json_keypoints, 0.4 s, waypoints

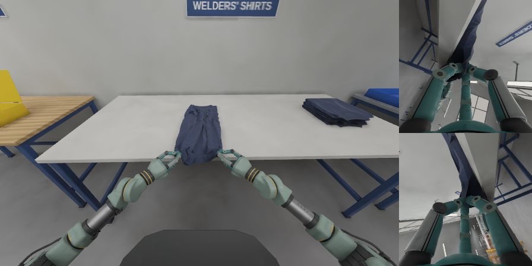R 574 -102 41, 73 68 0, -59 63 -51, 2, tips 0 -8 148, 9 5 149, -8 3 148. L 569 104 37, 76 -65 0, 57 66 50, 0, tips 0 7 148, 9 -6 148, -5 -2 148. Base. Head 0 36. Camera 112 0 497, 81 0 -59, 0 -100 0
{"right": {"points": [486.2, -184.2, 41.0, 580.2, -109.0, 46.7, 567.5, -95.4, 35.8], "thumb": [0.0, -7.5, 147.7], "index": [9.1, 4.6, 149.2], "middle": [-8.3, 2.8, 148.1]}, "left": {"points": [477.8, 182.5, 37.1, 574.5, 110.9, 42.1, 563.2, 97.7, 32.1], "thumb": [0.0, 7.5, 147.7], "index": [9.4, -6.0, 148.4], "middle": [-5.2, -1.6, 147.6]}, "base": [0.0, 0.0, 0.000], "head": [0.001, 0.622]}

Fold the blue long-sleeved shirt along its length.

{"right": {"points": [486.4, -183.5, 35.7, 587.7, -116.2, 47.6, 560.4, -86.9, 24.2], "thumb": [0.0, 14.3, 133.3], "index": [-22.5, -13.4, 125.6], "middle": [20.3, -11.1, 126.2]}, "left": {"points": [478.8, 182.7, 32.6, 582.4, 119.2, 43.6, 557.2, 89.8, 21.4], "thumb": [0.0, -14.3, 133.9], "index": [-19.9, 11.6, 126.6], "middle": [20.7, 11.5, 126.7]}, "base": [0.0, -0.2, 0.000], "head": [0.002, 0.622]}
